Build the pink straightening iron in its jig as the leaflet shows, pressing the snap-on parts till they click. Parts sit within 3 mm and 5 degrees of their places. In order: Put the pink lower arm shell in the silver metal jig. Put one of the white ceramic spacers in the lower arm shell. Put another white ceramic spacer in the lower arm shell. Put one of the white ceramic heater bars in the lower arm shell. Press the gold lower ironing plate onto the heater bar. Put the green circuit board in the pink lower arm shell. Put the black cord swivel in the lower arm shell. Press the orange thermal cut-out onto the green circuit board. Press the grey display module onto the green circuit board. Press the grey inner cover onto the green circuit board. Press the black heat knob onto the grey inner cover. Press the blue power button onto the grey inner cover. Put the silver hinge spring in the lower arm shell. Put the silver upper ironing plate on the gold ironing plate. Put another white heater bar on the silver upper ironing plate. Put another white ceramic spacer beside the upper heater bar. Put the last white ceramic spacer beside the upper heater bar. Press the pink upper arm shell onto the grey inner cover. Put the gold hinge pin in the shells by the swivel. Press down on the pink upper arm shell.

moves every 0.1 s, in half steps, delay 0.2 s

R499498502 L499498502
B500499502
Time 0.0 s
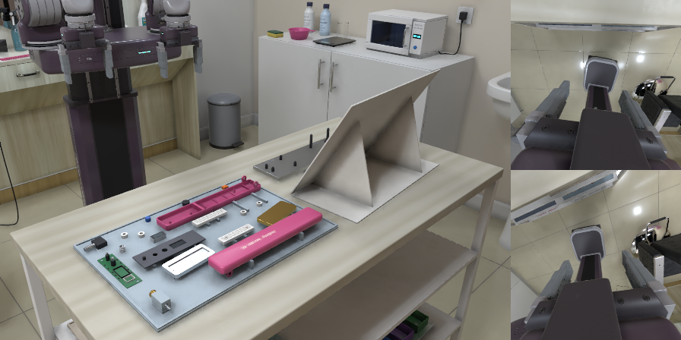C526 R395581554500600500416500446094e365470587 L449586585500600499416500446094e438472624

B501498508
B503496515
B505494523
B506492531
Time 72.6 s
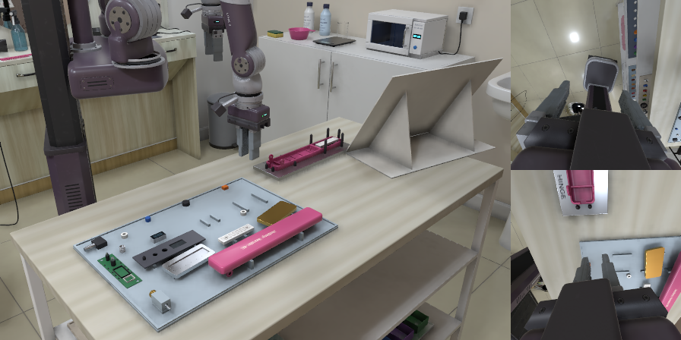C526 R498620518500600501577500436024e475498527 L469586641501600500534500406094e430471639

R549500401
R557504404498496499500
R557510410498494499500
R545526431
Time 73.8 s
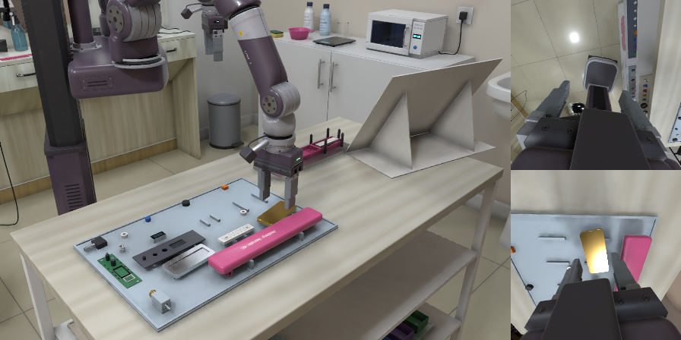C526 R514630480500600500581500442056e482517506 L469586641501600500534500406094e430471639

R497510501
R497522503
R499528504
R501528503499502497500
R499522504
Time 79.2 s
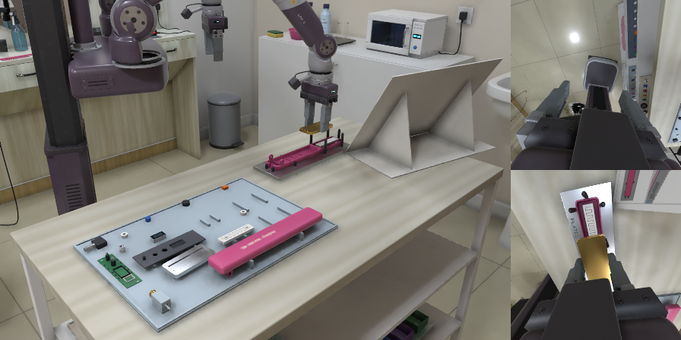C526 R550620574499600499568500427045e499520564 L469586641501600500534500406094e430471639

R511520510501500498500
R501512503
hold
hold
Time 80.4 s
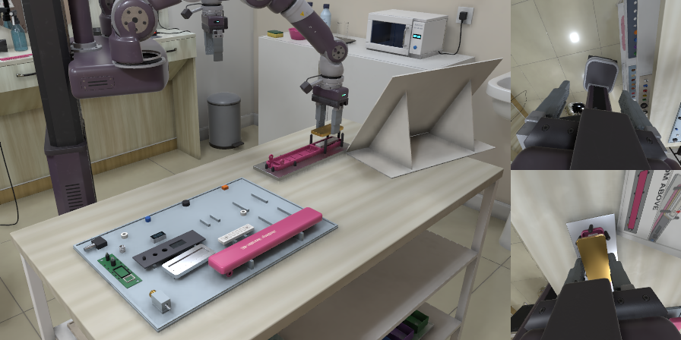C526 R555625580500600500567500426045e501527566 L469586641501600500534500406094e430471639

R496522499
R498522499
R496526500
R497522501
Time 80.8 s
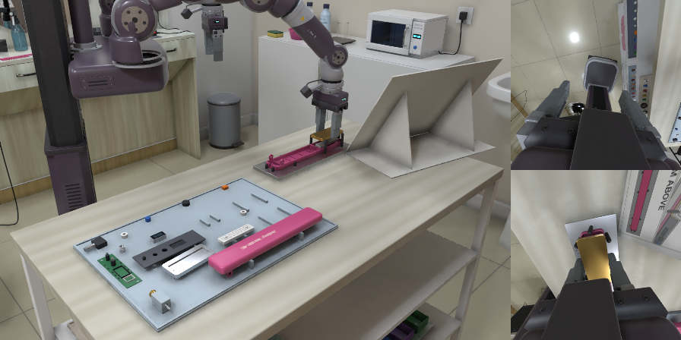C526 R555630579500600501567501426045e502530566 L469586641501600500534500406094e430471639

R497514501
R497508501
hold
hold
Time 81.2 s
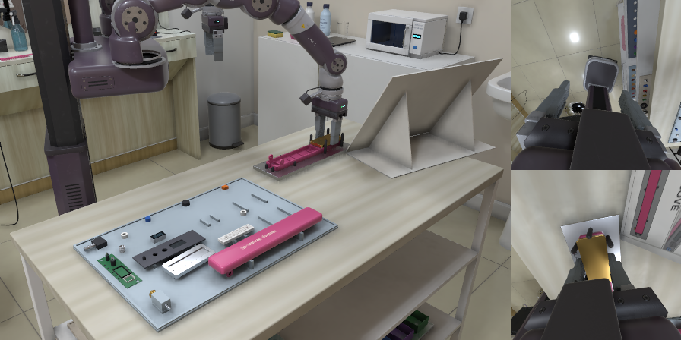C526 R556634580500600501567500426045e502533566 L469586641501600500534500406094e430471639

hold
R496508500
R496514500
R496520500
R496524500
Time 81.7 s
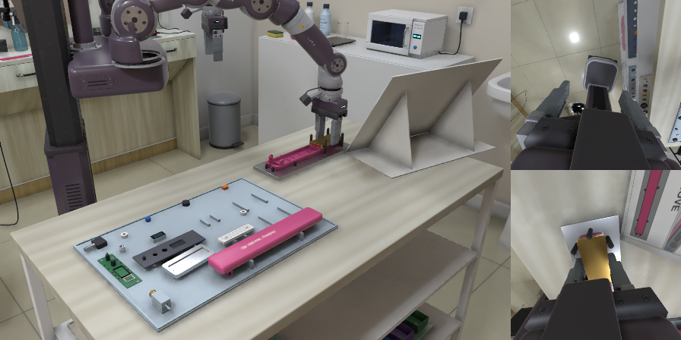C526 R556634580501600500567500426045e502534567 L468586641501600500534500406094e430471639

R494526498
R496522500
R496508499
R496494499
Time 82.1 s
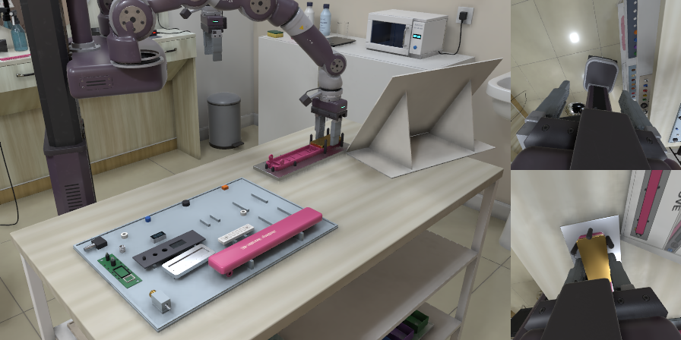C526 R556634580501600500567500426045e503535566 L468586641501600500534500406094e430471639

R496488500
R496486500
hold
hold
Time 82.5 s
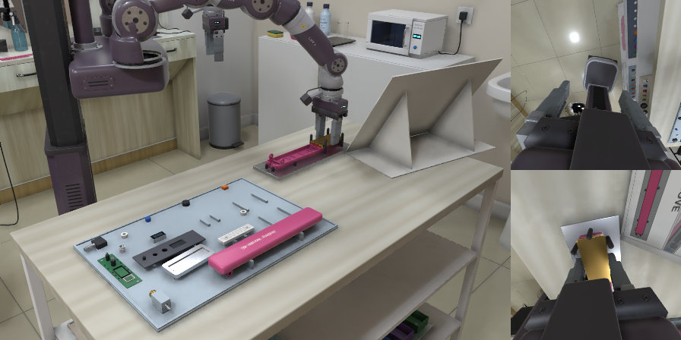C526 R556633580500600501567501426045e502533566 L469587641500600500534500406094e430471639

hold
hold
R497500501
R496504500
R496506500
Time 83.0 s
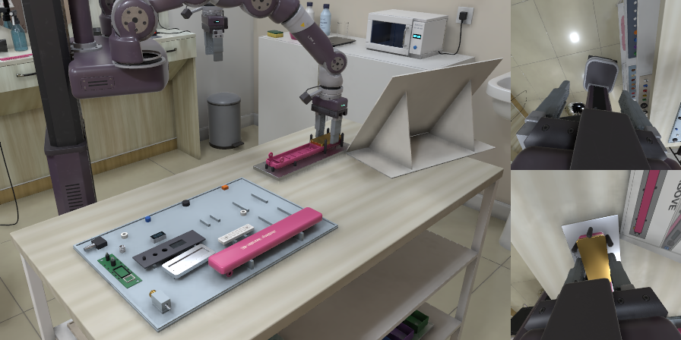C526 R555633580500600501567500426045e502532566 L469586641501600500534500406094e430471639

R496504500
hold
R496500500
hold
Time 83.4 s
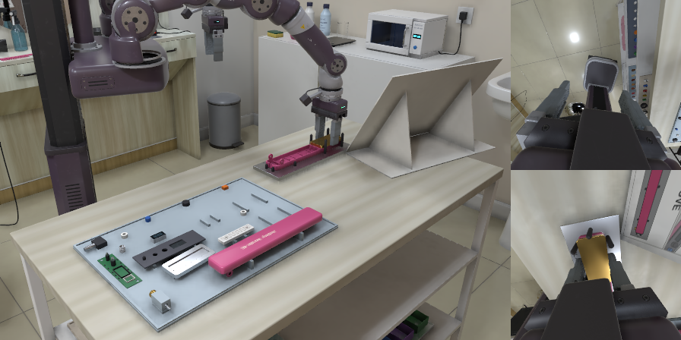C526 R555634580500600501567500426045e502533566 L469586641501600500534500406094e430471639

hold
R496500500499500502510
R496500500499500502508
hold
hold
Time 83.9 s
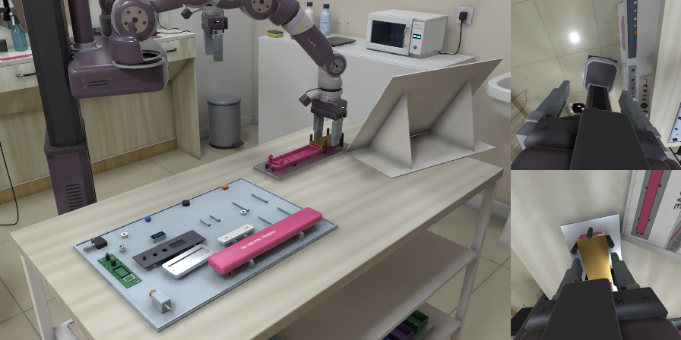C526 R555634580500600501567501426055e502534566 L469586641501600500534500406094e430471639

R498498499
hold
hold
hold
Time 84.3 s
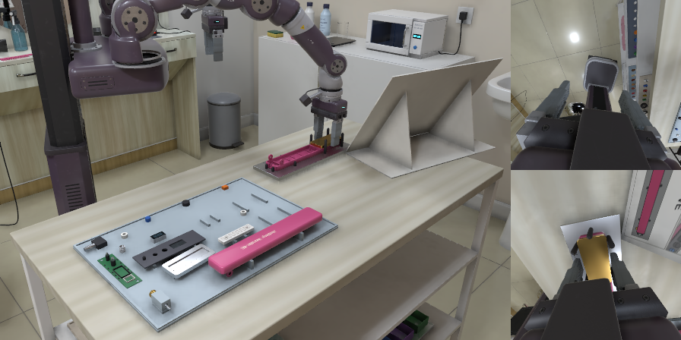C526 R555634580499600500567501426053e502534566 L469586641501600500534500406094e430471639

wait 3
R498498499
hold
hold
R498484499
R497466497
R490442492
R480428484500502500500
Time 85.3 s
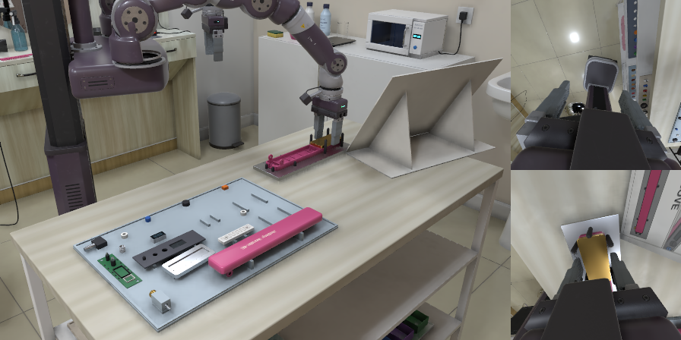C526 R555632579500600500567501426053e502533566 L469587641501600500534500406094e430471639

R461444466500510500500
R446472450500520500500
R431490438499526502500
R422494428499526502500
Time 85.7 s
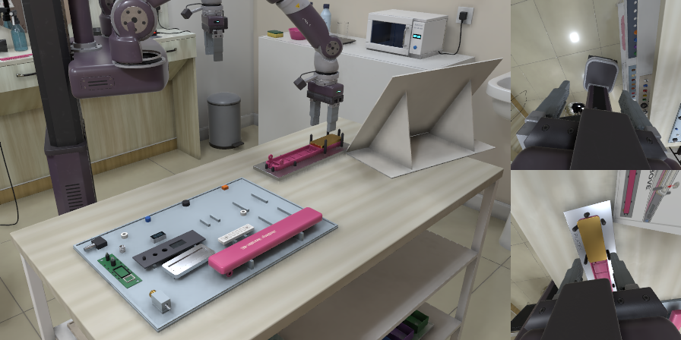C526 R550621574500600501563500423053e499519564 L469587641501600500534500406094e430471639

R417496424499526502500
R415498424499526502500
R415498424497526501500
R417498424497528501500
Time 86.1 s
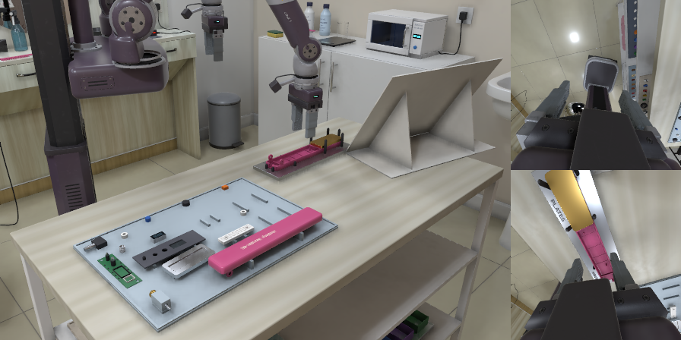C526 R534620559500600501547501412053e493509556 L469586641501600500534500406094e430471639

R418498427499528502500
R415498426499526502500
R416498426499526502500
R417498424499526502500
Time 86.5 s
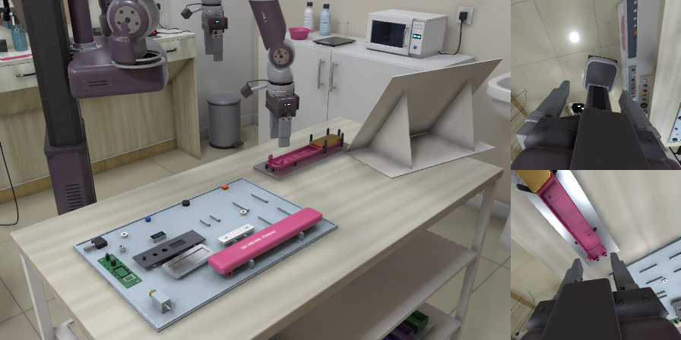C526 R514620541500600501527501404053e484500543 L469586641501600500534500406094e430471639

R417498424497526501500e460488447
R419498425497528501500e457490448
R419498425497528501500e459492444
R420498423497530501500e459490444
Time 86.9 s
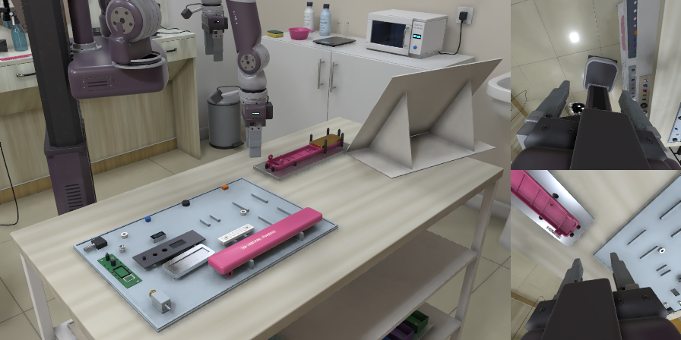C526 R497620524501600501507501400053e475497531 L469587641501600500534500406094e430471639

R422498422499530502500e456496441
R424498418499528502500e452500440
R426500417497526501500e451502441
R429500416497526501500e451502443
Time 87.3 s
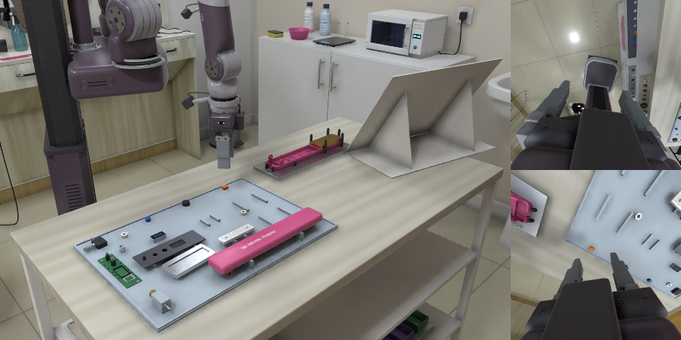C526 R483620509501600501488501401053e468496522 L469587641501600500534500406094e430471639

R432498413497524501500e450504445
R433498411499524502500e449506449
R435500410499524502500
R436500408497526503467
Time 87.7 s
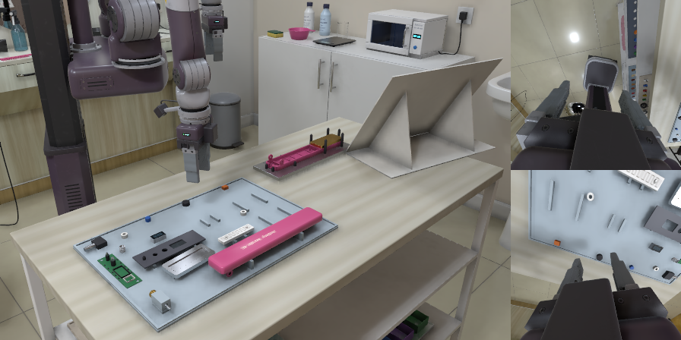C526 R468620491501600501471501404053e457497509 L469586641501600500534500406094e430471639

R437498406497526503500
R438500409497526501500
R438500409497526501500
R438500409499526502500
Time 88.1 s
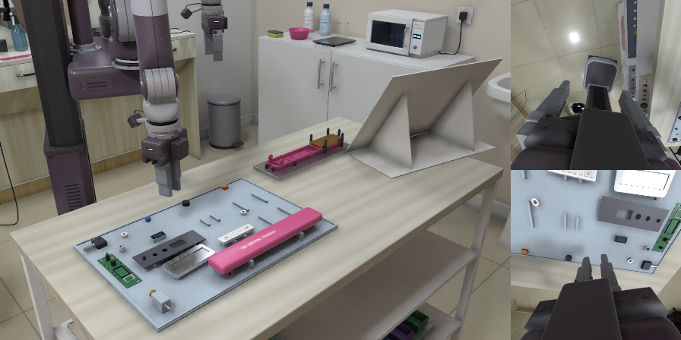C526 R455620471501600501453501412020e447499499 L469586641501600500534500406094e429471639

R437498406499528502500
R438500409497528503500
R446506420497526503500
R457514437497522501500
